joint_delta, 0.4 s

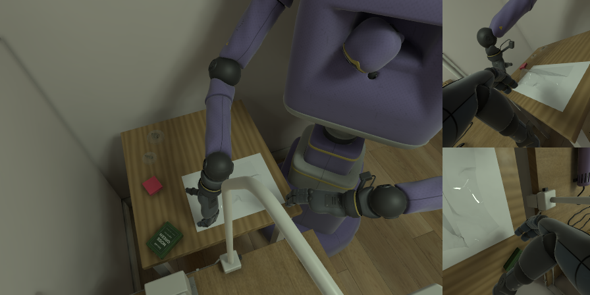R joints 36 25 -43 70 -161 69 138, 531 -320 82, 11 -72 -69, 47 65 -60, 83, tips 17 -11 104, 26 92 107, 7 92 107. L joints 41 22 -71 83 77 -32 -33, 413 -34 128, -2 -33 -94, -30 90 -31, 83, tips 17 11 104, 26 -92 107, 7 -92 107. Torso joints 454. Camera 797 -69 849, -52 -29 -81, -44 90 -4

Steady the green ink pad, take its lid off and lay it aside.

R532546474451664383379500t500500500i500500500m500500500 L493390529334651517067500
